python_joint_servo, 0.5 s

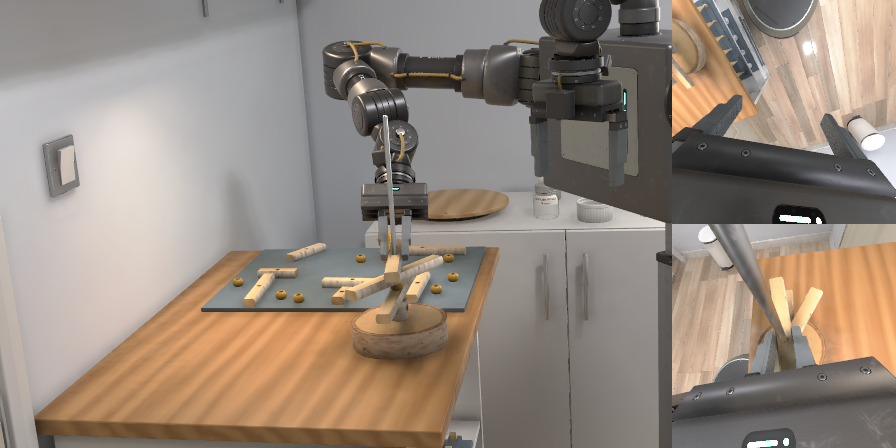R joints 98 41 -108 131 -33 -21 -77, 472 -78 155, 33 63 -70, 90 -43 4, 24. L joints 146 42 -109 139 -71 41 -153, 340 259 322, 0 0 -100, -34 94 -1, 110. Torso joints 744. Base. Camera 1093 1413 611, -32 -92 -24, -93 35 -8
right.servo_j([1.716, 0.718, -1.888, 2.292, -0.580, -0.372, -1.336])
right.gripper.move(0.024)
left.servo_j([2.553, 0.741, -1.902, 2.434, -1.240, 0.724, -2.667])
left.gripper.move(0.110)
torso.move(0.744)
base.move(0.000, 0.000, 0.000)

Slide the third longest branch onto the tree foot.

right.servo_j([1.715, 0.715, -1.889, 2.294, -0.582, -0.377, -1.336])
right.gripper.move(0.037)
left.servo_j([2.555, 0.742, -1.902, 2.435, -1.241, 0.726, -2.666])
